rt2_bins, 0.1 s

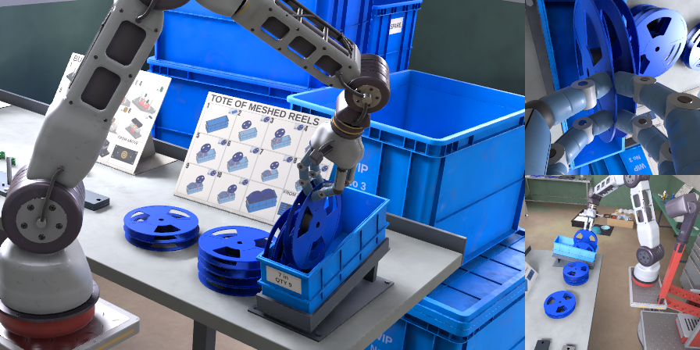R 710 -264 285, 18 39 -90, -9 92 38, 0, tips 18 -8 145, 18 6 146, -18 7 146, -18 -7 145. Base. Camera -471 -952 802, 77 53 -35, 59 -80 8

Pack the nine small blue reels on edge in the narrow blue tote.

0 130 129 116 128 128 128 255 128 129 127 128 129 129 128 128 128 128 128 128 128 128 128
